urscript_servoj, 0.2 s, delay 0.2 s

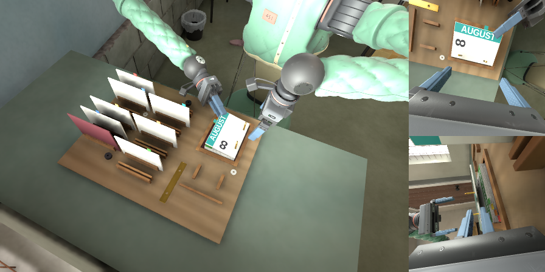R joints 102 45 -118 132 -26 -25 18, 647 42 899, 46 87 -18, 4 -22 -98, 18. L joints 120 53 -109 120 -69 73 -16, 660 174 979, 5 -23 -97, -98 -19 0, 110. Torso joints 494. Base. Camera 1087 260 1530, -45 -29 -85, -57 82 2
servoj([1.7858, 0.7903, -2.0518, 2.2981, -0.4606, -0.4278, 0.3145]) # right
rq_move(214) # right
servoj([2.0919, 0.9205, -1.9020, 2.0882, -1.1985, 1.2670, -0.2829]) # left
rq_move(0) # left
set_torso([0.494])
set_base([0.000, 0.000, 0.0000])

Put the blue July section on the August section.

servoj([1.7952, 0.8214, -2.0592, 2.3196, -0.4593, -0.4162, 0.3056]) # right
rq_move(204) # right
